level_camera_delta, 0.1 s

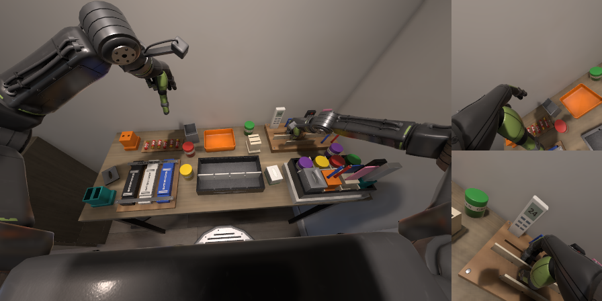R 318 569 473, -1 100 1, -7 -1 100, 14, tips 15 32 124, 23 61 125, 6 61 125, -10 40 66, -21 39 59. L -176 294 397, 0 100 0, 6 0 -100, 96, tips 15 12 123, 23 -106 124, 6 -106 125, -10 -40 67, -21 -39 59. Base. Head -3 56. Camera 621, 0 83 56, 100 0 0

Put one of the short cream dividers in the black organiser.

R501500500500500500498t500502500i500498500m500497500r500500500l500500500 L500500500500500500500t500500500i499500500m500500500r500500500l500500500 B500500500 E500500
